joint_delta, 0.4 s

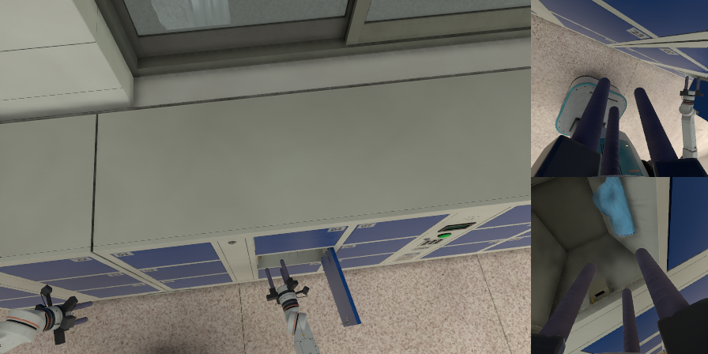R joints 57 93 94 113 89 -11 -119, 626 -432 458, 89 34 -32, -11 -51 -85, 69. L joints 160 68 61 131 -21 -101 -43, 401 196 760, 24 -24 -94, 67 -66 34, 44. Torso joints 271. Camera 343 -408 2153, 37 3 -93, 6 -100 0

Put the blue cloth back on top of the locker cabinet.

R495483526468267525765499
